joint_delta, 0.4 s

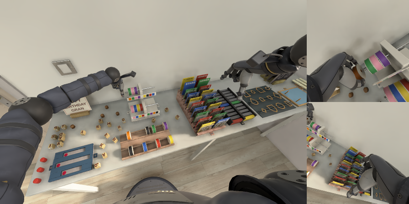R joints 23 107 -8 133 87 -62 45, 410 -348 1208, 0 0 -100, 100 0 0, 72, tips 15 -12 123, 16 105 124, 6 43 74, -10 40 67, -21 39 59. L joints 75 23 -87 68 50 -65 62, 685 127 966, -10 -2 -99, -98 -15 10, 30, tips 15 -16 124, 15 -77 125, 6 -45 62, -10 -43 56, -22 -42 51. Torso joints 799. Base. Camera 126 -10 1506, 64 -8 -77, -13 -99 0

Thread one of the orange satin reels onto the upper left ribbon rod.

R500500500500500500500499t500500500i500500500m500500500r500500500l500500500 L499501500502499500502485t501482497i502518497m500500500r499500500l501501501
